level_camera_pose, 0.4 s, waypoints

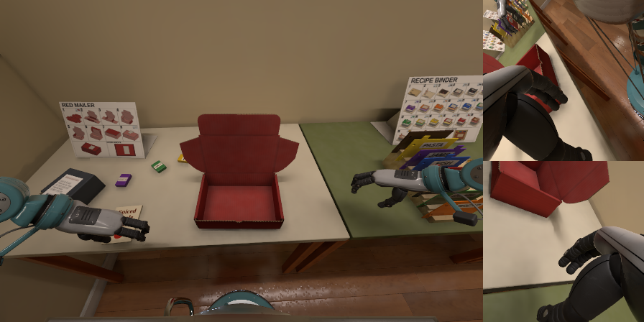R 379 449 261, -5 100 5, -77 -7 64, 59, tips 15 10 124, 21 84 125, 4 84 125. L -292 436 141, 0 100 4, -99 0 -11, 70, tips 15 -4 124, 21 -89 126, 4 -89 125. Base. Head 0 48. Camera 567, 0 74 67, 100 0 0
R595612315495600505423493564059t500500500i500500500m500500500 L427609285500600504401500489070t500500500i500500500m500500500 B500500500 E500500

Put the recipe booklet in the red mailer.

R594612316495600504423493564060 L426610286500600504401501489070t500501500m501501500 B553568498
